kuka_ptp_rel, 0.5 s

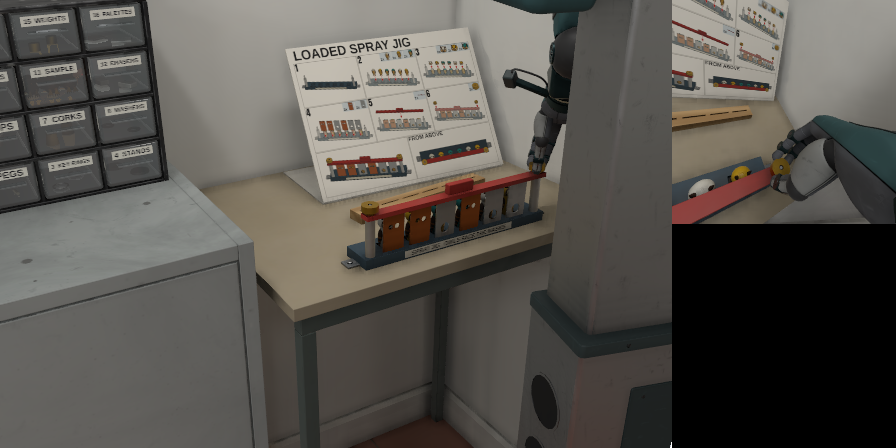R joints 20 80 128 -61 21, 366 -82 107, 4 21 -98, 80 -59 -9, 18, tips 10 30 123, 25 61 125, 5 65 125. Torso joints 942. Base. Camera -722 516 551, 89 -20 -42, -23 -97 -2

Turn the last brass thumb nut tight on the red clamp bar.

PTP_REL {A1 0.09, A2 0.00, A3 0.02, A4 -0.02, A5 -0.07}
GRIP(38.2)
SET_thumb({thumb_x -2.0, thumb_y -19.4, thumb_z 2.9})
SET_index({index_x 1.0, index_y 16.8, index_z 1.4})
SET_middle({middle_x 0.1, middle_y 15.3, middle_z 1.8})
